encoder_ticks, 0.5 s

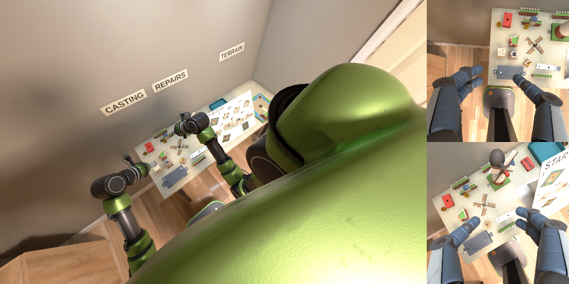R joints -2 -5 128 24 -81 112, 523 -193 1146, 43 -22 -88, -44 -90 1, 61, tips 0 -40 145, 12 38 147, -12 38 146. L joints -13 -8 132 34 -91 104, 457 85 1146, 43 -1 -90, -2 -100 0, 52, tips 0 35 146, 12 -33 147, -12 -34 147. Torso joints 820. Base. Camera 82 -36 1809, 38 -31 -87, -62 -78 0
2029,1997,3501,2317,1125,3325,61,0,-40,145,12,38,147,-12,38,146,1898,1960,3552,2436,1012,3228,52,0,35,146,12,-33,147,-12,-34,147,820,0,0,2048

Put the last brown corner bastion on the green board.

1973,2016,3374,2324,1222,3285,62,0,-40,145,12,39,147,-12,39,146,1899,1959,3553,2436,1011,3227,52,0,36,146,12,-34,147,-12,-34,147,820,0,-1,2048
